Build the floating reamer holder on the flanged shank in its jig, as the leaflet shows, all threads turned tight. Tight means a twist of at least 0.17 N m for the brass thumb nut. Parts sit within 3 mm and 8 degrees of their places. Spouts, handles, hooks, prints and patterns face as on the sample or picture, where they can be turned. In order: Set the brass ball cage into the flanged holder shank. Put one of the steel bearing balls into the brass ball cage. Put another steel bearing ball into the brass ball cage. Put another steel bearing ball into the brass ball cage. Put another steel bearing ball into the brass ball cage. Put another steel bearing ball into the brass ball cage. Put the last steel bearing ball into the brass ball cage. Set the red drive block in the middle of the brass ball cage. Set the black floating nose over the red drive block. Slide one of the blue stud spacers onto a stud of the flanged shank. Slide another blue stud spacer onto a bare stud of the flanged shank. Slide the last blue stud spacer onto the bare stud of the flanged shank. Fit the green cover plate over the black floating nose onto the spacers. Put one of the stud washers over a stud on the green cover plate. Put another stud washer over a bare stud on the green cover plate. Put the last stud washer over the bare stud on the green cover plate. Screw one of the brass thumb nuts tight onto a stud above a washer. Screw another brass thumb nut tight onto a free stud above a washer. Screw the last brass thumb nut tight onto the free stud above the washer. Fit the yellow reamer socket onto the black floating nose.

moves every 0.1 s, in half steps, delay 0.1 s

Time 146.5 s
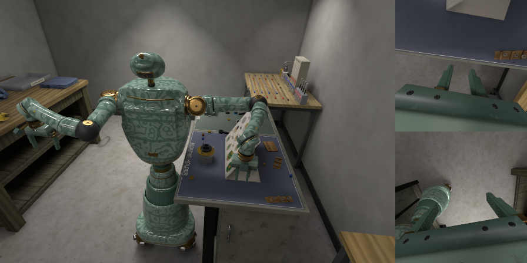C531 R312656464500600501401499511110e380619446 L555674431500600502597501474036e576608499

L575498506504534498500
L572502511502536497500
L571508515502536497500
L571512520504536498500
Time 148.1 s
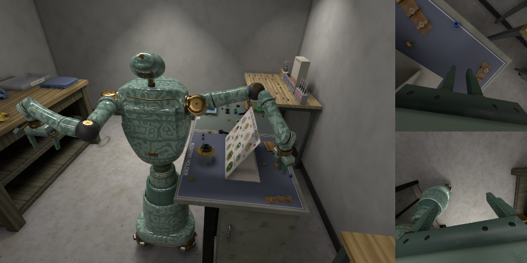C531 R312656464500600501401500511110e380619446 L612685459516599504523500403024e574597514

L561518549500536496500
L564520549500536496500
L561524546499536497500
L550536537499530497500
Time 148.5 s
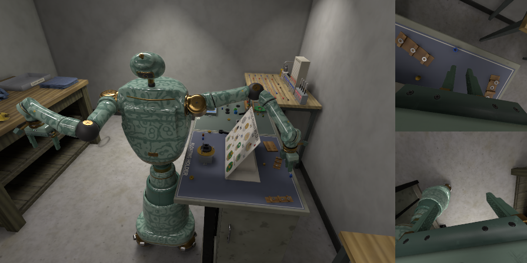C531 R312656464500600501401500511110e380619445 L625690470518598499497500400024e575600518

L538544527501522498500
L519540515501512498500
L506530506
L499516502
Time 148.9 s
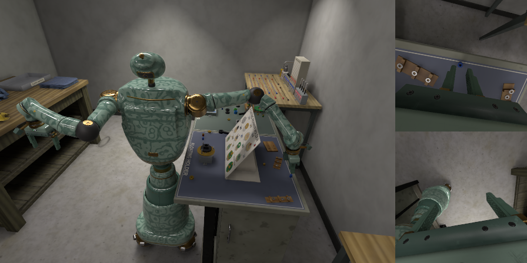C531 R312656464500600501401499511110e380619445 L630699473519598497486500401024e576605517

hold
hold
hold
L509510501
L516520501
